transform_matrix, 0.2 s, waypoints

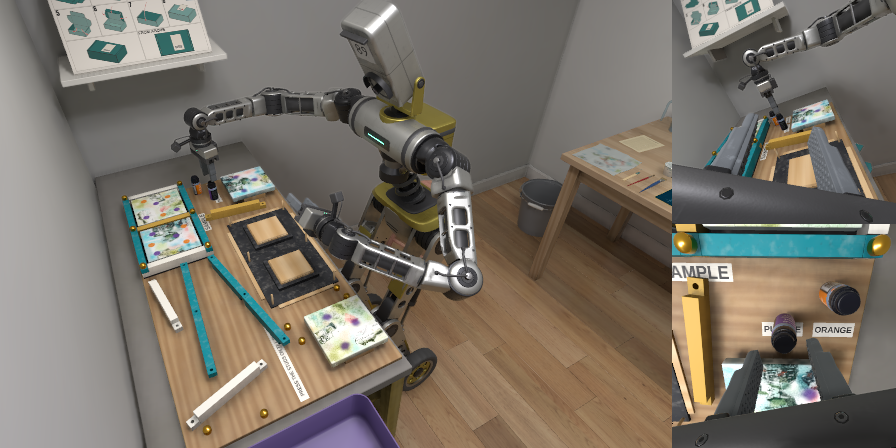R 489 -442 112, 0 1 -100, 15 -99 -1, 44. L 389 35 251, 1 -100 0, -81 -1 -59, 50. Base. Camera 818 880 944, -42 -65 -63, -84 55 -1
right matrix: 0.989 0.151 -0.004 0.489 0.151 -0.989 0.010 -0.442 -0.002 -0.010 -1.000 0.112; gripper: 0.044
left matrix: -0.587 -0.810 0.010 0.389 -0.008 -0.007 -1.000 0.035 0.810 -0.587 -0.002 0.251; gripper: 0.050
base: 0.000 0.000 0.000

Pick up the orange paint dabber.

right matrix: 0.988 0.151 -0.005 0.489 0.151 -0.988 0.011 -0.442 -0.003 -0.012 -1.000 0.112
left matrix: -0.587 -0.810 0.010 0.389 -0.008 -0.007 -1.000 0.035 0.810 -0.587 -0.003 0.251
base: 0.000 0.000 0.023
